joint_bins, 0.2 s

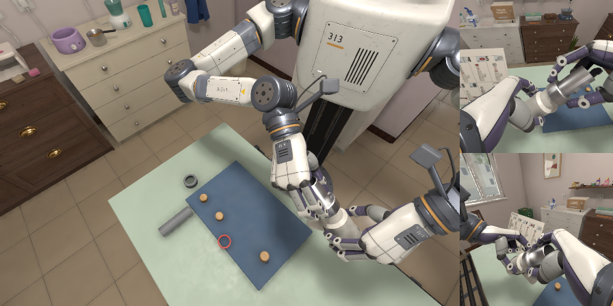R joints 69 28 -65 120 42 -59 90, 498 94 1125, 1 72 -70, 96 18 20, 40, tips 15 19 124, 24 74 125, 6 75 125, -10 43 56, -22 42 51. L joints 52 53 -38 121 73 -78 64, 500 148 1076, -16 -53 -83, -99 5 15, 44, tips 10 -17 124, 23 -76 126, 5 -78 126, -10 -42 56, -22 -41 51. Torso joints 716. Base. Camera 720 55 1529, -44 -35 -83, -57 82 -4

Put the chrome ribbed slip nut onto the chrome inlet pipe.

139 106 135 119 145 64 194 68 128 128 128 128 128 128 128 128 128 128 128 128 128 128 128 129 128 128 128 128 127 129 77 128 128 128 128 128 128 128 128 128 128 128 128 128 128 128 127 128 128 128
